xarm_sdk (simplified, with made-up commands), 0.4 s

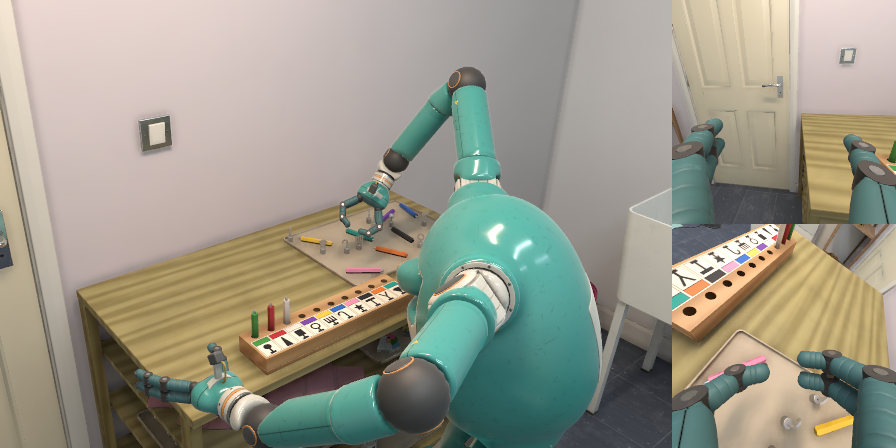R 349 -418 120, 41 58 -70, 91 -18 37, 26, tips 0 -22 129, 12 21 131, -12 21 131. L 536 332 204, 83 -55 -5, -55 -83 -6, 126, tips 0 75 145, 12 -74 147, -12 -74 147. Base. Camera 102 1246 977, 16 -88 -45, -98 -19 3
right.set_servo_cartesian([349.5, -417.9, 120.2, 152.0, -37.2, 96.5])
right.set_gripper_position(176)
right.move_thumb(0.0, -22.5, 129.3)
right.move_index(11.5, 20.7, 130.7)
right.move_middle(-11.5, 20.7, 130.8)
left.set_servo_cartesian([536.4, 332.0, 204.4, -126.9, -85.5, -86.6])
left.set_gripper_position(850)
left.move_thumb(0.0, 75.1, 145.4)
left.move_index(11.5, -74.1, 146.5)
left.move_middle(-11.5, -74.1, 146.5)
base.move(0.0, 0.0, 0.0)

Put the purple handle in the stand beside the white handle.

right.set_servo_cartesian([324.6, -537.2, 105.0, 150.5, -5.7, 136.0])
right.set_gripper_position(174)
right.move_thumb(0.0, -22.4, 129.3)
right.move_index(11.5, 20.5, 130.7)
right.move_middle(-11.5, 20.5, 130.8)
left.set_servo_cartesian([536.4, 331.8, 204.5, -126.9, -85.4, -86.6])
base.move(0.1, 0.1, 0.0)
